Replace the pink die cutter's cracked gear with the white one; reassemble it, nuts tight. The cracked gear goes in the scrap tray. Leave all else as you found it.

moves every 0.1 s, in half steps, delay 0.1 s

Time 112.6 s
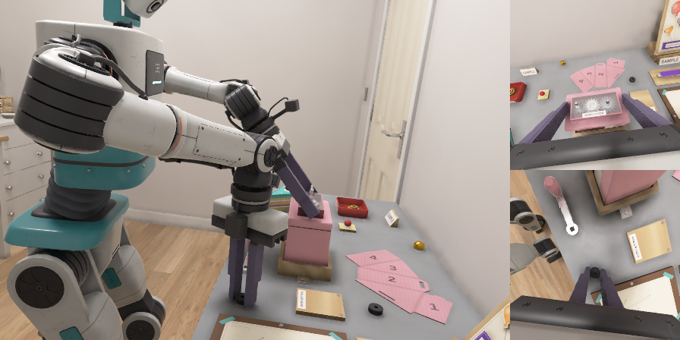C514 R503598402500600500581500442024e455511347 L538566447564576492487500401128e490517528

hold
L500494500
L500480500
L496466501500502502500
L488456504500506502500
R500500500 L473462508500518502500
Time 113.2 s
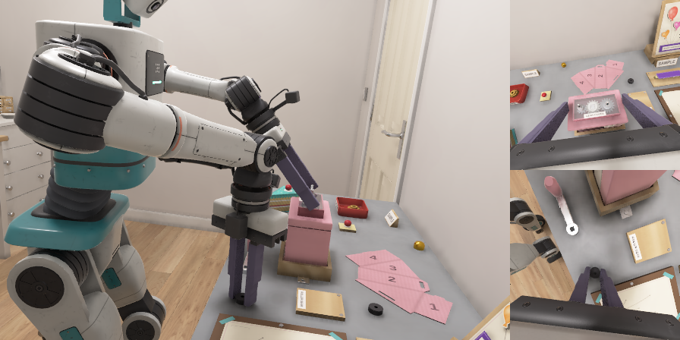C514 R503598402500600500581500442024e455511347 L537561447563577491486499401128e490515528

R500488500 L449484513498532502500
R500464502500496500500 L436504519496540501460
R503440506500490500500 L428516522496544501460
R512432513500474500500 L426526520496544499460e489514582
R521430523500452500500 L428534520495542495460
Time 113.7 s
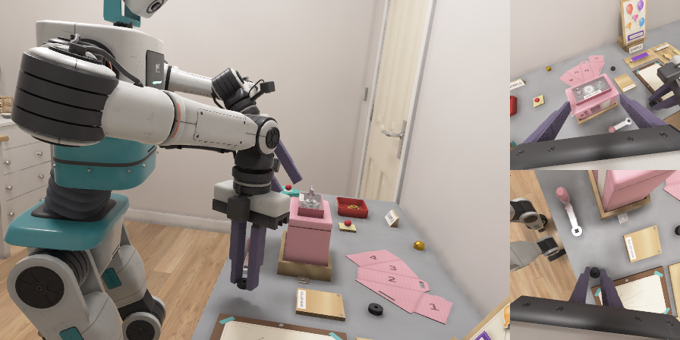C514 R504587403501600500587499450024e455509346 L519560452556576465450497413096e490515550

R526434531500436502500 L432540519495542493460
R529438533500430502500e541476521 L434546519493540491500
R529446535500426500500 L443548514493534491500
R529450537500424500500 L457548508495528493500
R531454536500424500500 L469548506495520495500
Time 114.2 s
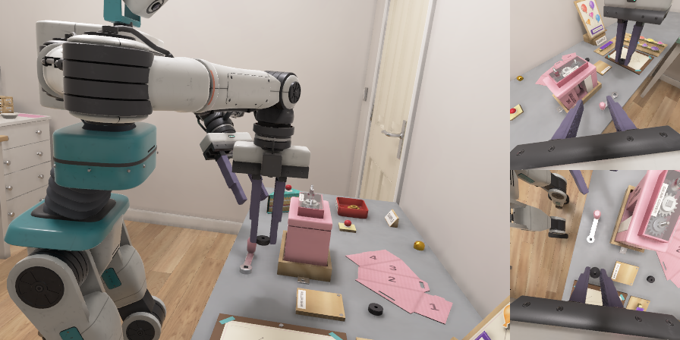C514 R511572412500600500600500508024e463504351 L504571456547569445425498434056e483523567

R533456536500422498500 L473544508495514495500
R531458538500422498500 L479538509497508496500
R531460536500422500500 L489528506
R531462536500420500500 L496518503
R531466538500418500500e535478538
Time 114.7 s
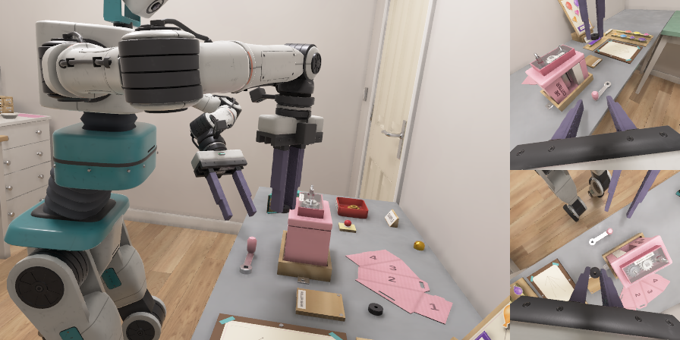C514 R519559422500600500568500574024e475501360 L498581458544566439419499441056e477531574

R533468538500418500500e533480538
R533470538500420498500 L500500500
R533474538500420498500
R533478538500418498500
R531486538500420500500
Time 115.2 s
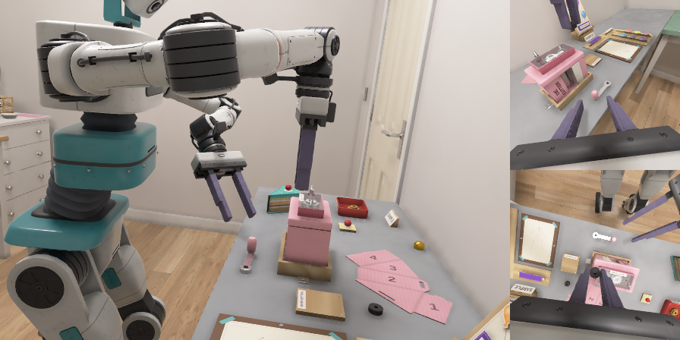C514 R529551434500600500488500599024e486497373 L498581458544566439419499441056e476532574

R531494536500424500500
R524510529500438498500
R517528520500456498500
R510534511500474500500
R504528503
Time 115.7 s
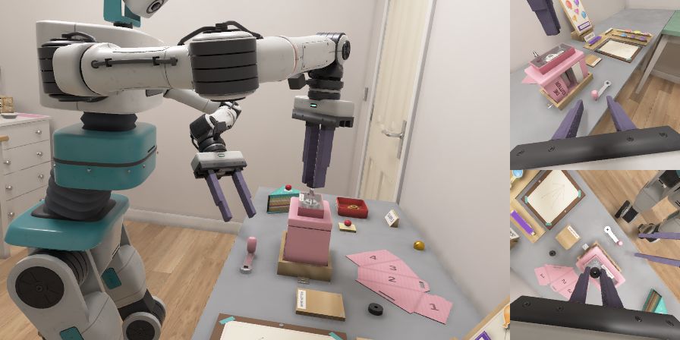C514 R535554440500600499442500582024e490498381 L498581458544566439419499441056e476532574

R500518500
hold
hold
hold
R500510500 L509506489500502500494e509494489
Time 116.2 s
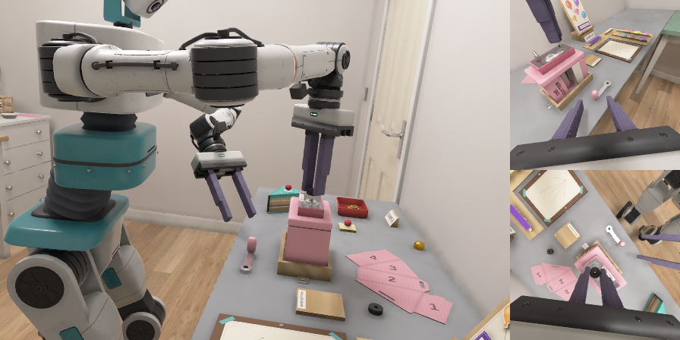C514 R535557441500600500441500581024e491500381 L498581458544566439419499441056e476532574

R500520500 L517512476
R502522498 L529526460
R502516500 L536536449
R500508500 L531540458
L519540473
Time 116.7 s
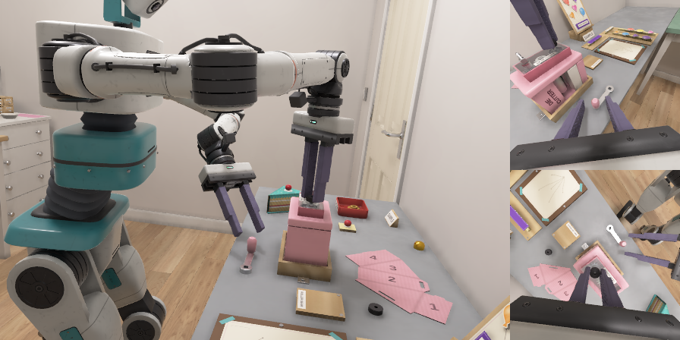C514 R535561441500600500441500581024e491501381 L506588448543566439419499442050e480535564

L509534489e498514486
L502522498
L500512502
hold
hold
